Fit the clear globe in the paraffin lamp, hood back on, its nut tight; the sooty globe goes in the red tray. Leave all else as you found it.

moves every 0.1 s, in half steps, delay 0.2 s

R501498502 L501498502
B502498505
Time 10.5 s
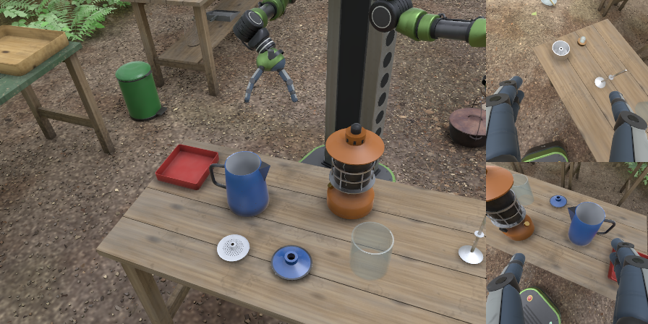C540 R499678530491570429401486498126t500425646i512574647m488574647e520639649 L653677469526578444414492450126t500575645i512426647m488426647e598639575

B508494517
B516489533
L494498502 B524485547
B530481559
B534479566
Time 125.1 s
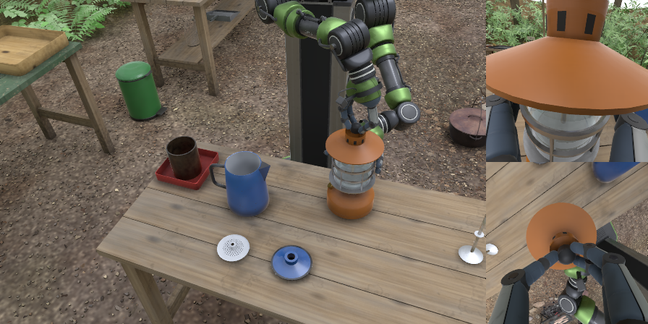C540 R553669474492599510438487578017t500480644i512513646m488515645e508616561 L553700476446509417416500555126t500575645i512426646m488426647e585638576

R501490504497454499500t500498500i500504500m500503500
R503490503497420499500t500497500i500504500m500504500
R503492503499386498500t500496500i500509500m500507500
R501496504499368498500t500495501m500506501
R501496502499358498500t500498501i500506501m500505501
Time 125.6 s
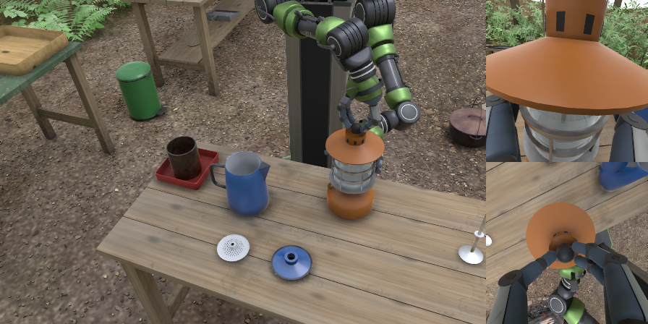C540 R553668475489599507419487557026t500475644i512518646m488519646e508615559 L553700476446509417416500555126t500575645i512426646m488426647e585638576

R501498502499354498500t500501501
R501496504501352497500i500502500
R499496504501352497500i500501500
R498496505501354497500
R498496505501354497500
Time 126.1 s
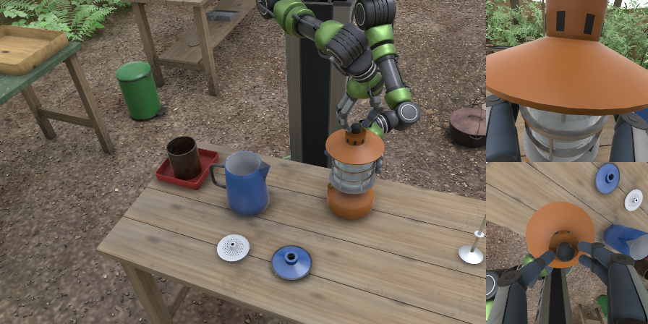C540 R553668475488599494413487452034t500473646i512525647m488525647e510606550 L553700476446509417416500555126t500575645i512426646m488426647e585638576

R496498508502354499500
R498496507502354499500
R498496507502354499500
R498496505502354499500
R496496506503352501500
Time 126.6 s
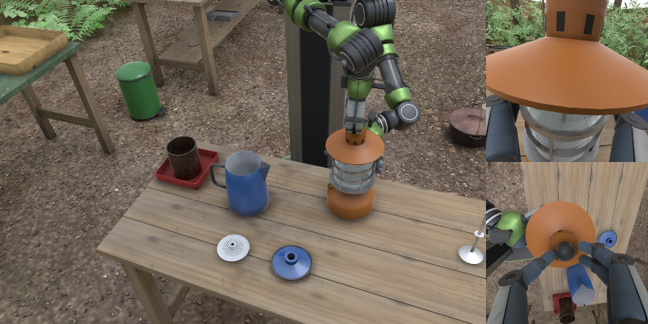C540 R553668475500599487497487401034t500474646i512525647m488525647e517593542 L553700476446509416416500555126t500575645i512426646m488426647e585638576

R496496506503352501500
R495496504501352502500
R495498504501354502500
R497498503500354500500
R495498504501354502500
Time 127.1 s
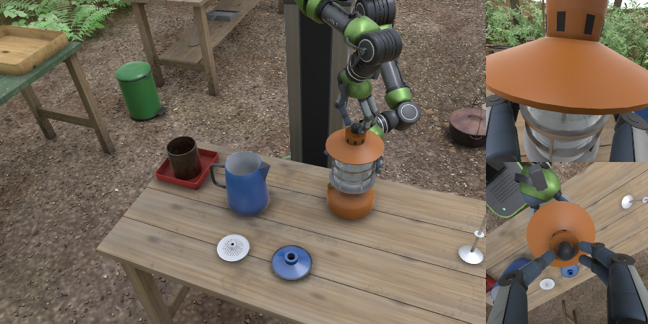C540 R553668474511599493584487448034t500474646i512525647m488525647e521593544 L553700476446509417416500555126t500575645i512426646m488426647e585638576

R497498503501352502500
R496498501499356503500
R496500501499374503500
R496504501498398501500
R497504503498436501500
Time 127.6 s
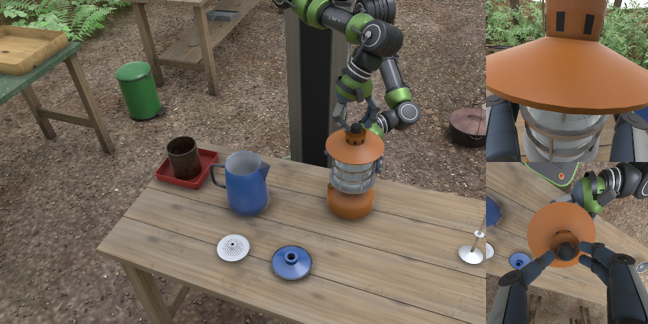C540 R553668474512599505592487536034t500474646i512525647m488525647e518606554 L553700476446509417416500555126t500575645i512426646m488426647e585638576

R499502503
R499500503500488500500
hold
hold
hold
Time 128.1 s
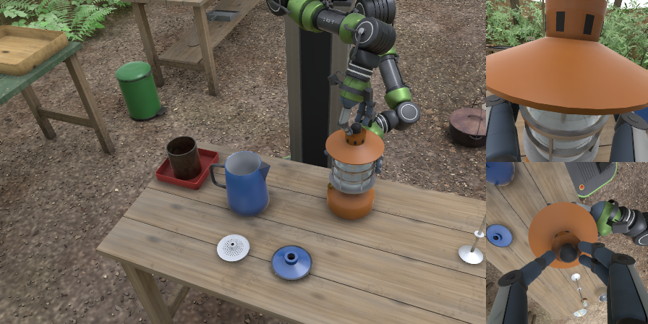C540 R552669474509599509573488567034t500474646i512525647m488525647e517609556 L553700476446509417416500555126t500575645i512426646m488426647e585638576

R499498504t500505500i500495500m500495500
R499498504499502498500
Rt500505500i500495500m500495500
R499498504500504500500t500505500i500495500m500495500
Rt500505500i500495500m500495500
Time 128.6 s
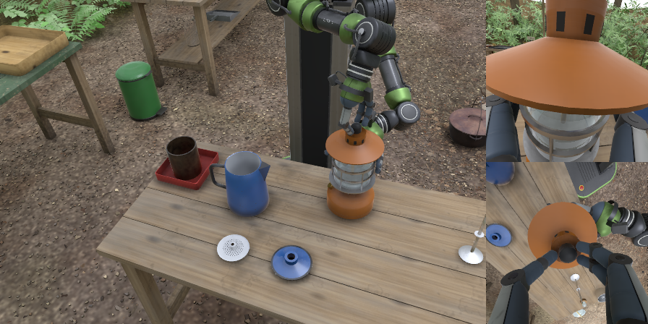C540 R552669474509599509573487567025t500478646i512521647m488521647e517609556 L553700476446509417416500555126t500575645i512426646m488426647e585638576

Rt500501500i500495500m500495500
R501498504500502500500t500502499i500499499m500499499
R499500503500506500500t500512495i500492497m500492497
R499500503500524500500t500522490i500486494m500485494
R497500503500550500500t500528487i500481492m500480492
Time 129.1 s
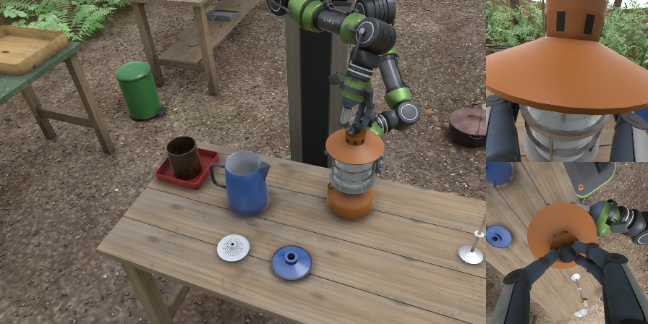C540 R552669474509599509575488565020t500481645i512517646m488518646e517609556 L553700476446509417416500555126t500575645i512426646m488426647e585638576

R499500504499584498500t500523489i500483493m500482493
R500500506500610500500t500523489i500482493m500481492
R500500506498628501500t500524489m500480492
R498500507501636502500
R498500507501640502500
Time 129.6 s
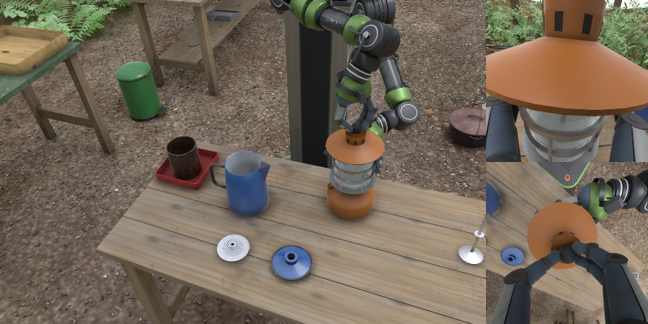C540 R553669475513599501599487505017t500483644i512516646m488518646e520602551 L553700476446509417416500555126t500575645i512426646m488426647e585638576

R498500507501640502500
R498500507501640502500
R498500507501640502500
R499500504500640500500
R499500504502640499500
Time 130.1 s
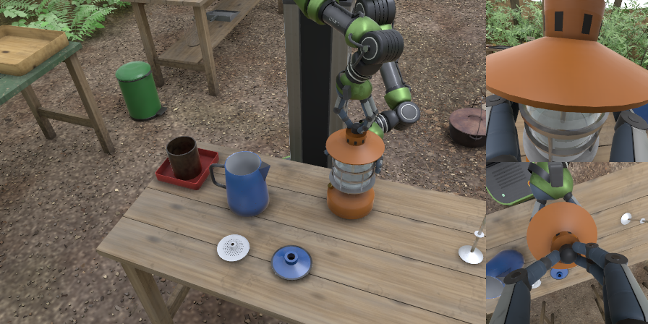C540 R553669475508599490567487427017t500483644i512516646m488518646e521590542 L553700476446509416416500555126t500575645i512426646m488426647e585638576

R499500504502640499500
R499500504502642499500
R499500504500642500500
R499500504499642498500
R499500503499640498500
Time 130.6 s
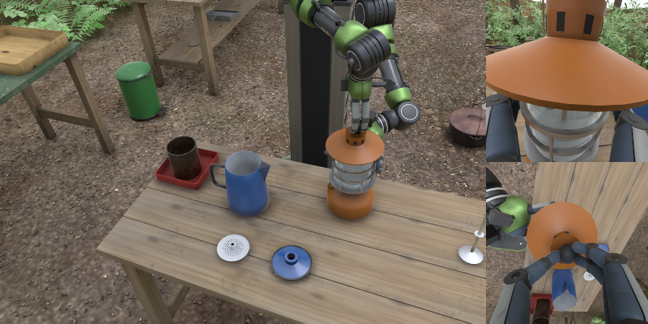C540 R553669475496599487475487404017t500483644i512516646m488518646e516594542 L553700476446509416416500555126t500575645i512426646m488426647e586638576

R499500503499640498500
R499500503499640498500
R499500503499642498500
R497500503499642498500
R497500503499642498500
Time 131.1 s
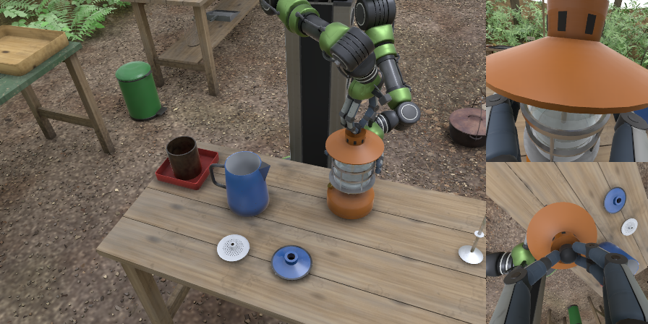C540 R554669475487599496406486468017t500483644i512516646m488518646e510608551 L553700476446509417416500555126t500575645i512426646m488426647e585638576

R499500503497640499500
R499500503497636499500
R498498501497618499500
R498498501497594499500
R499498503497560499500
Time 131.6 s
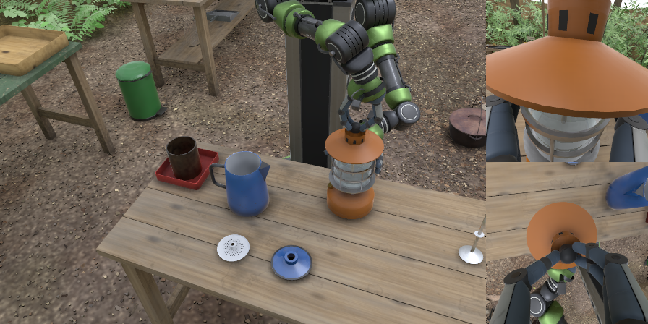C540 R553669475490599509424486564017t500483644i512516646m488518646e509615559 L553700476446509417416500555126t500575645i512426646m488426647e585638576

Rt500523489i500481492m500479491
R499498504498512501500
hold
hold
hold
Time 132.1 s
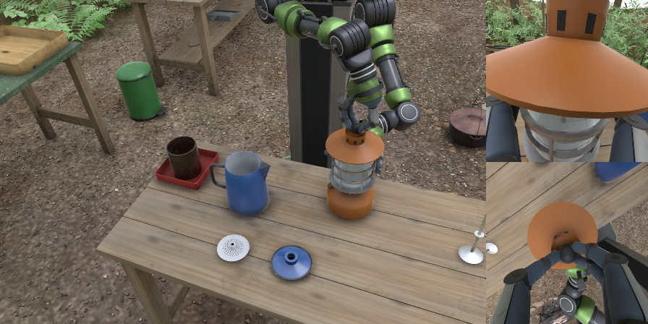C540 R553669474492599510438487577017t500483644i512516646m488517646e509616560 L553700476446509417416500555126t500575645i512426646m488426647e585638576

Rt500512495i500490496m500489496
R500496506t500499500i500499500m500499500
R500494506500496500500t500499500i500501500m500501500
R500492506500486500500t500498500i500503500m500503500
R500492506500454500500t500498500i500504500m500504500
R500492506500420500500t500496500i500506500m500506500
R499496504500388500500t500495500i500506500m500505500
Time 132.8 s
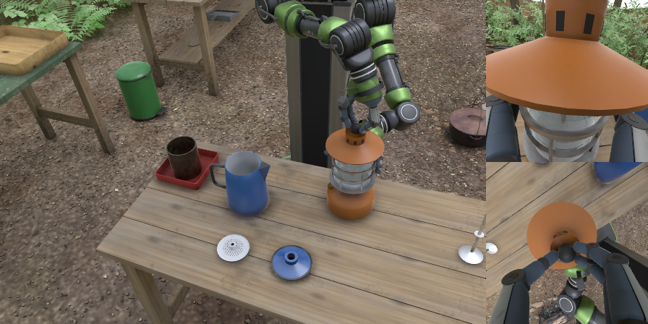C540 R553669475491599509432487572025t500478645i512519646m488520646e509616560 L553700476446509417416500555126t500575645i512426646m488426647e585638576

R499496504499368498500
R499496503501358497500t500498500m500502500
R499498503501354497500
R499498504501352497500
R500498506501352497500
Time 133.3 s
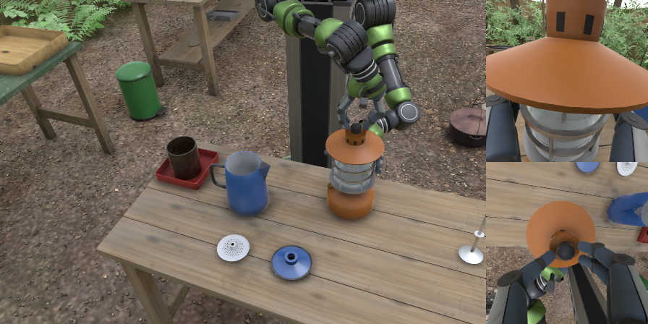C540 R553668475486599501401486502034t500473645i512525646m488525646e509610554 L553700476446509417416500555126t500575645i512426646m488426647e586638576

R498496507501354497500
R498496505501354497500
R498496505502354499500
R498496505502354499500
R498496505502352499500
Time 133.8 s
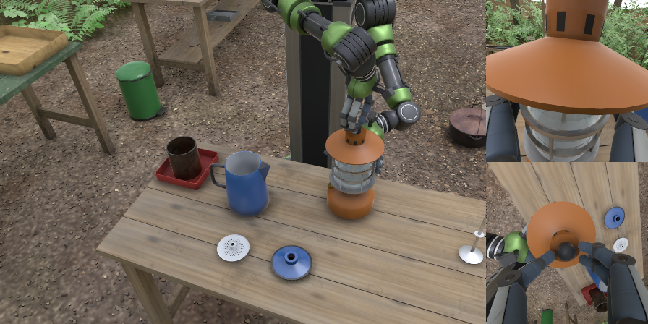C540 R553668475493599488448486415035t500473645i512525646m488525646e514598544 L553700476446509417416500555126t500575645i512426646m488426647e585638576

R496496506502352499500
R496496506503352501500
R496496506503354501500
R496496506503354501500
R495496504500354500500
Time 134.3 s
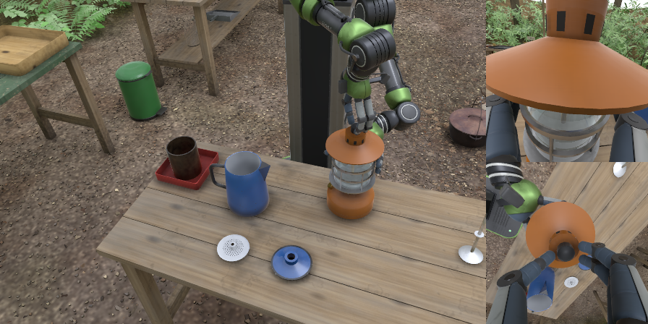C540 R553668475506599488547487413035t500473645i512525646m488525646e520590541 L553700476446509417416500555126t500575645i512426646m488426647e585638576

R497498503500352500500
R496498501501352502500
R496498501499352503500
R497500503499356503500
R497502503499374503500
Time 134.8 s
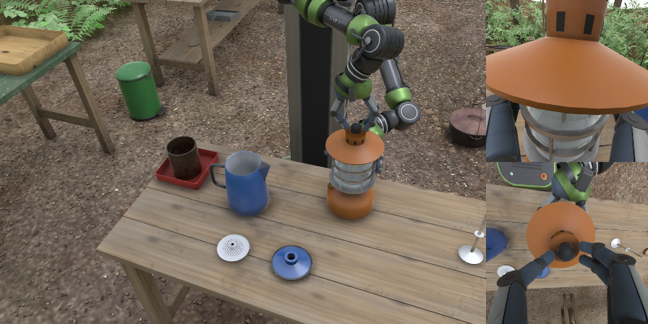C540 R553668474514599500599486497035t500473645i512525646m488525646e520601550 L553700476446509417416500555126t500575645i512426646m488426647e585638576

R496504501499400503500
R496502501498436501500
R499502503
hold
hold
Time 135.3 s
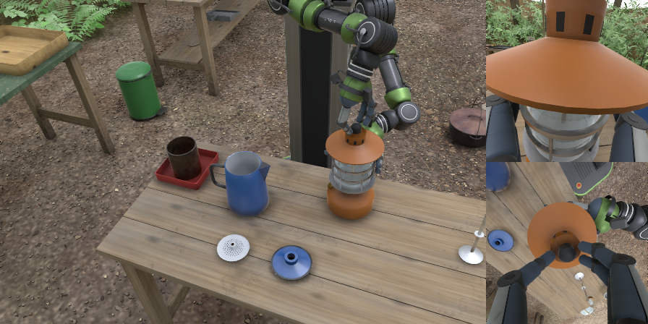C540 R552669474509599509575488565035t500473645i512525646m488525646e517609556 L553700476446509417416500555126t500575645i512426646m488426647e585638576

hold
R499498503500500500500
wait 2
Rt500504500i500496500m500495500
R497498503500502500500
Ri500496500
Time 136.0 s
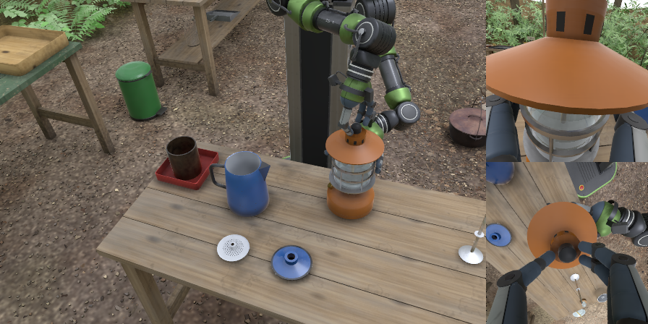C540 R553669474509599509573488567031t500475645i512524646m488523646e517609556 L553700476446509417416500555126t500575645i512426646m488426647e585638576

Rt500504500i500496500m500495500
R499498504500502500500i500496500m500495500
Rt500504500i500496500m500495500
R499498503500504500500t500499500i500496500m500501500
R499498503500506500500i500496500
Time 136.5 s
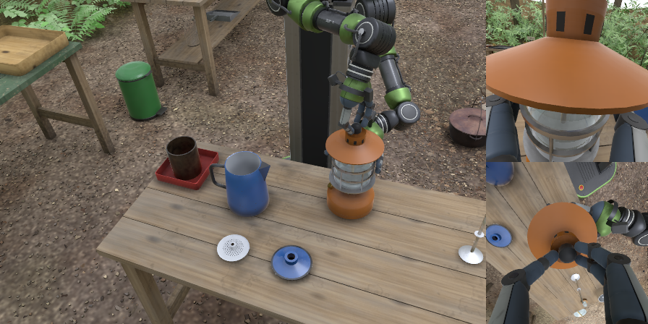C540 R553669475509599509574488566022t500479645i512518646m488518647e517609556 L553700476446509417416500555126t500575645i512426646m488426647e585638576

R497500503500524500500t500504499i500498499m500496499
R497500503500548500500t500514495i500491496m500488496
R498502505500584500500t500515495i500490496m500486496
R498502505500612500500t500516494i500488496m500486495
R498500505498628501500t500518493i500486495m500484494
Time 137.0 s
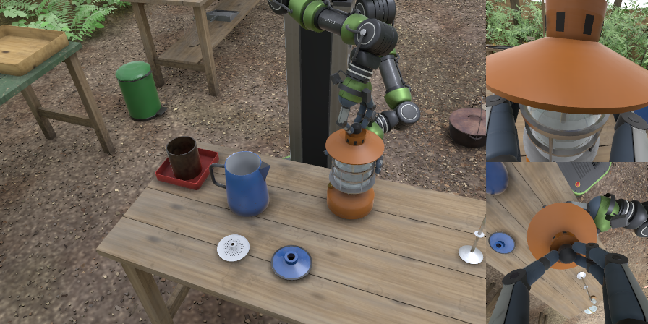C540 R552669475511599507587487547019t500481644i512516646m488517646e518607554 L553700476446509417416500555126t500575645i512426646m488426647e585638576

R498500505498636501500t500520491i500485494m500483493
R498500505501638502500t500522490i500483493m500481492
R498500505501640502500t500523489m500480492
R498500505503640501500i500483493
R498500505500640500500
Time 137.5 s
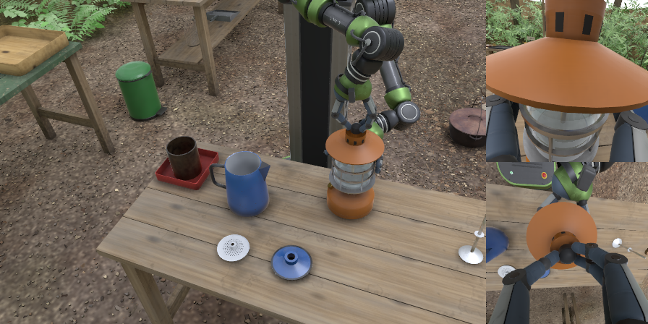C540 R553670475512599494590487458017t500482644i512515645m488517646e521594545 L553700476446509416416500555126t500575645i512426646m488426647e585638576

R498498505500640500500
R498500507500640500500
R498500507502640499500
R499500504501640497500
R499500504501640497500
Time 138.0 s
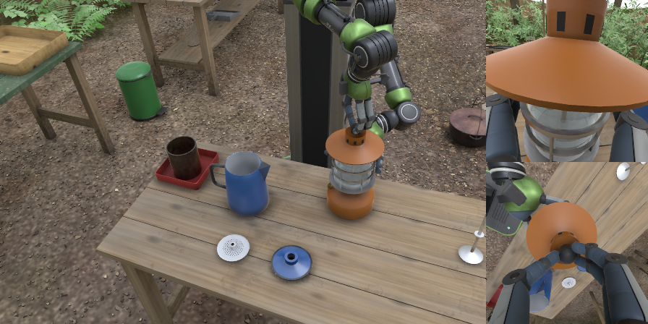C540 R553670475501599487514487402017t500482644i512515645m488517646e518590541 L553700476446509416416500555126t500575645i512426646m488426647e586638576

R499500504499640498500
R498500505499640498500
R499500504499640498500
R499500504499640498500
R501500502499640498500
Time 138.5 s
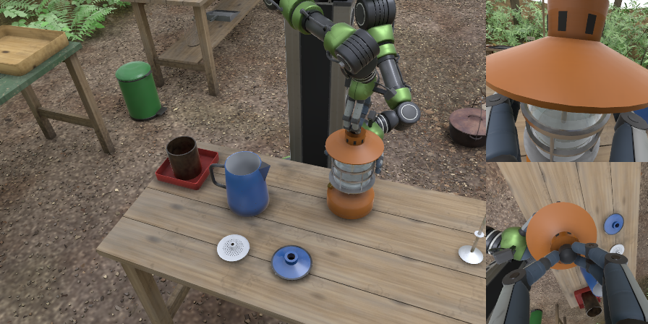C540 R553670475488599492420486442017t500482644i512515645m488517646e512603548 L553700476446509417416500555126t500575645i512426646m488426647e585638576

R499500503499640498500
R499500503499640498500
R499500503497640499500
R501498502497636499500
R501498502496620499500
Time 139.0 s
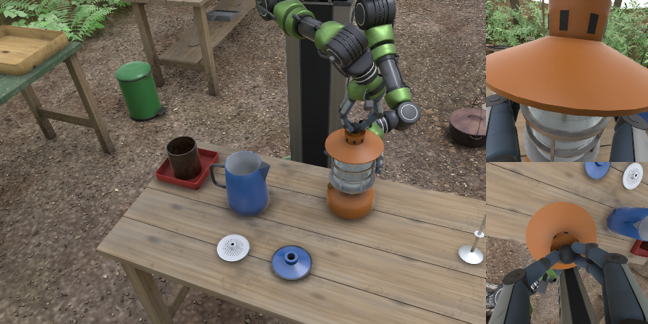C540 R553670475487599506407486535017t500482644i512515645m488517646e508613556 L553700476446509417416500555126t500575645i512426646m488426647e585638576

R500498500496594499500t500522490m500479491
R500496500496560499500
hold
R499496504
hold
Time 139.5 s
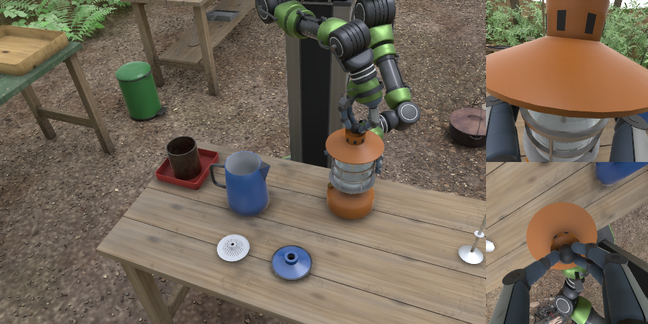C540 R553670474492599510437487576017t500482644i512515645m488517646e509616560 L553700476446509417416500555126t500575645i512426646m488426647e585638576

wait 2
Rt500511496i500491497m500489496
R499496504500498500500t500499500i500499500m500499500
R499492504500496500500t500499500i500501500m500501500
R499492504500486500500t500498500i500503500m500503500
R501490504500454500500t500498500i500504500m500504500
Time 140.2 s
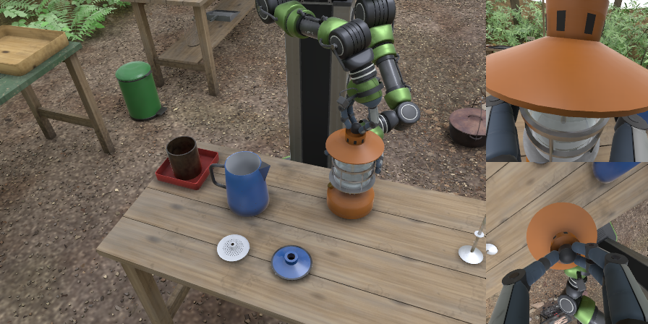C540 R553669474492599510438487577020t500479644i512516646m488517647e509616560 L553700476446509417416500555126t500575645i512426646m488426647e585638576

R500492506500418500500t500496500i500507500m500507500
R500496506499386498500t500495500m500506500
R499498504499366498500t500496501
R499498503499358498500t500499501i500503501
R499496503501354497500m500501500
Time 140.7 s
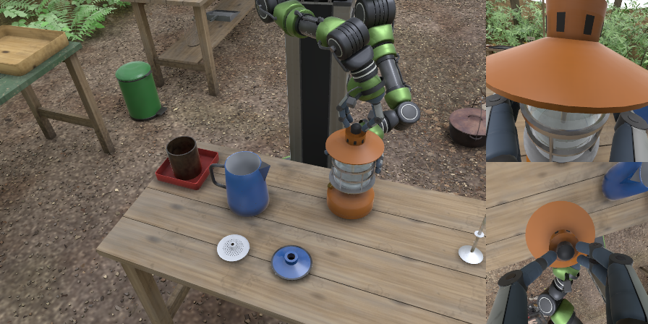C540 R553669475487599505406486531034t500473645i512524646m488524647e508614557 L553700476446509416416500555126t500575645i512426646m488426647e585638576

R501496504501352497500
R499496504501352497500
R500496506501352497500
R498496507501352497500
R498496507502352499500
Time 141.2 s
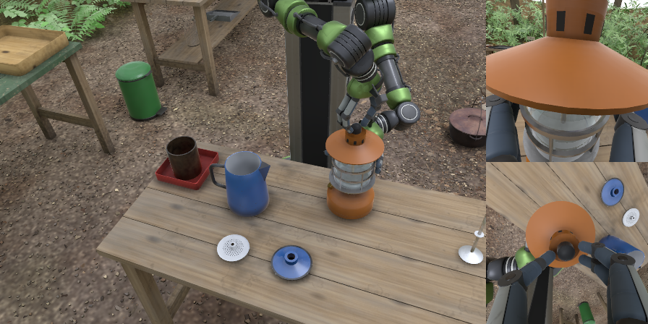C540 R553668475489599491426486435035t500474645i512525647m488525647e511604548 L553700476446509417416500555126t500575645i512426646m488426647e585638576

R496498506502352499500
R496496506502354499500
R496496506502354499500
R498496505503352501500
R498496505503352501500
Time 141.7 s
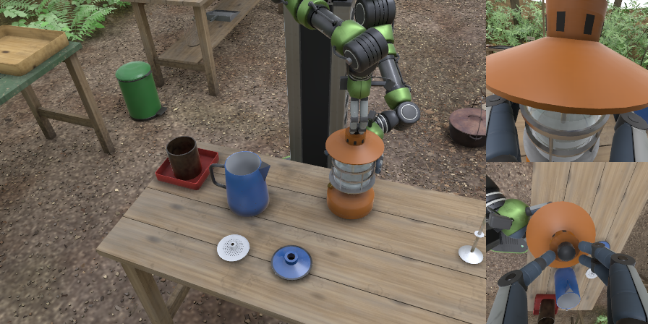C540 R553668475501599486509486401035t500474645i512525647m488525647e518592542 L553700476446509417416500555126t500575645i512426646m488426647e585638576

R497498503503352501500
R495498504501352502500
R495498504501352502500
R494498502501352502500
R496498501501352502500
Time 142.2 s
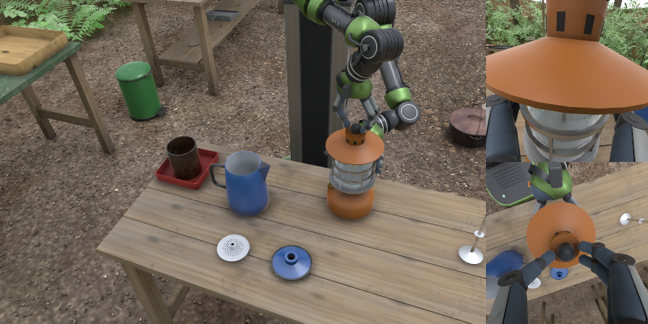C540 R553668475512599495590487459035t500474645i512525647m488525647e521596546 L553700476446509417416500555126t500575645i512426646m488426647e585638576

R496498501499356503500
R496502501499374503500
R497504503499398503500
R499504503498436501500
hold
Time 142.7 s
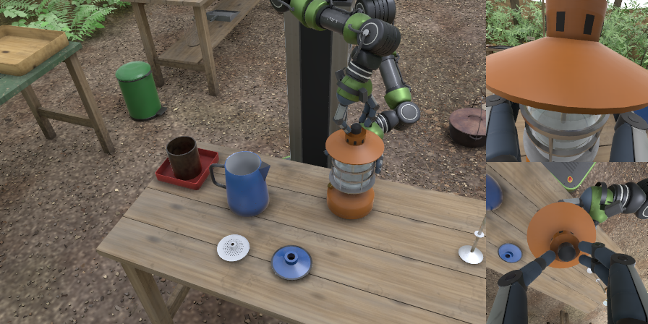C540 R552669475510599507584487553035t500474645i512525647m488525647e517608555 L553700476446509417416500555126t500575645i512426646m488426647e585638576

hold
hold
hold
R499498503t500504500i500495500m500496500
R499498503502500499500t500505500i500494500m500495500
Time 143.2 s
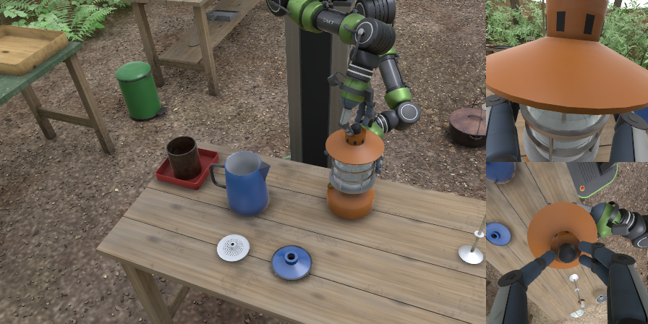C540 R553669474509599509571488569034t500474645i512525647m488525647e517610557 L553700476446509417416500555126t500575645i512426646m488426647e585638576

R499498503502502499500t500505500m500495500
Rt500505500i500494500m500495500
R499498503t500505500i500494500m500495500
R499498503500502500500t500499500i500494500m500495500
Rt500501500i500498500m500499500
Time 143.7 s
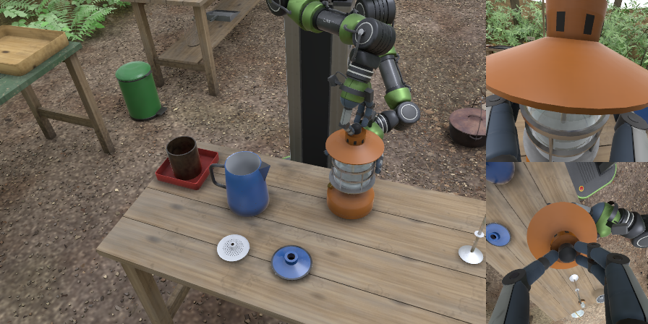C540 R553669474509599509572487568022t500480646i512518647m488519647e517609556 L553700476446509417416500555126t500575645i512426646m488426647e585638576

R499498503500506500500t500511496i500491497m500493498
R499500503500526500500t500522491i500485493m500486494
R497500503499550498500t500528486i500479490m500481491
R499500504497584499500t500526488i500480491m500481492
R499500504498612501500t500525488m500481492
